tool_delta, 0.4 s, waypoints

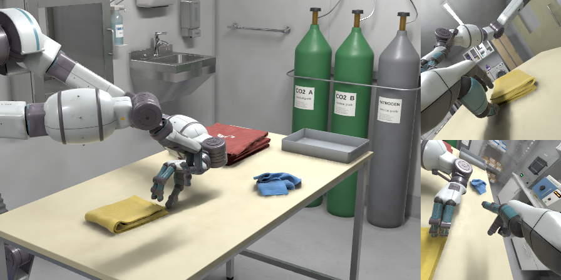R -76 609 1598, 0 100 0, 90 0 44, 0, tips 81 108 104, 24 71 157, 8 54 93. L -145 718 1728, -40 77 -51, 48 64 60, 48, tips 21 -24 154, 30 -92 155, 6 -92 154. Base. Camera 764, 0 29 96, 100 0 0

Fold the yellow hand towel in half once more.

R500500500t454443492i498501499m500500500 L499495504500500500501t500500500i499500500m500500500 B500500500
